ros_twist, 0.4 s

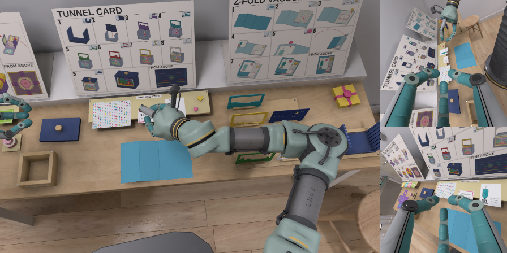R 547 -67 226, 67 48 -57, -23 -60 -77, 21, tips 0 -19 147, 16 9 146, -16 9 146. L 540 221 352, 14 -82 -56, -99 -14 -4, 20, tips 0 18 147, 16 -9 146, -16 -9 146. Base. Camera 127 -97 1081, 38 -8 -92, -21 -98 0

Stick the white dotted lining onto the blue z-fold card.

right_twist: {linear: {x: -0.067, y: -0.087, z: -0.131}, angular: {x: -0.54, y: 0.55, z: -0.20}}
right_gripper: {position: 0.021}
right_thumb: {thumb_x: 0.000, thumb_y: 0.000, thumb_z: 0.000}
right_index: {index_x: 0.000, index_y: 0.000, index_z: 0.000}
right_middle: {middle_x: 0.000, middle_y: 0.000, middle_z: 0.000}
left_twist: {linear: {x: 0.000, y: 0.000, z: 0.000}, angular: {x: 0.00, y: 0.00, z: 0.00}}
left_gripper: {position: 0.020}
left_thumb: {thumb_x: 0.000, thumb_y: 0.000, thumb_z: 0.000}
left_index: {index_x: 0.000, index_y: 0.000, index_z: 0.000}
left_middle: {middle_x: 0.000, middle_y: 0.000, middle_z: 0.000}
cmd_vel: {linear: {x: 0.000, y: 0.000}, angular: {z: 0.000}}
